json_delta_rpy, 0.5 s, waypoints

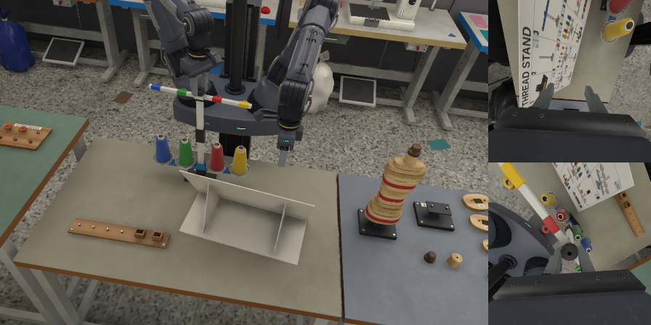R 325 -70 411, 0 -1 -100, 82 -57 0, 31. L 477 223 318, 0 0 -100, -100 0 0, 60. Base. Camera 1329 175 1099, -71 -6 -70, -14 99 6

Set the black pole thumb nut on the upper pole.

{"right": {"position": {"x": -0.6, "y": 0.3, "z": -1.7}, "rotation": {"roll": 0.1, "pitch": 0.0, "yaw": -8.1}, "grip": 0.00}, "left": {"position": {"x": 0.1, "y": 0.1, "z": 0.0}, "rotation": {"roll": 0.0, "pitch": 0.1, "yaw": 0.0}}, "base": {"forward": 0.1, "left": 0.1, "turn_left": 0.0}}
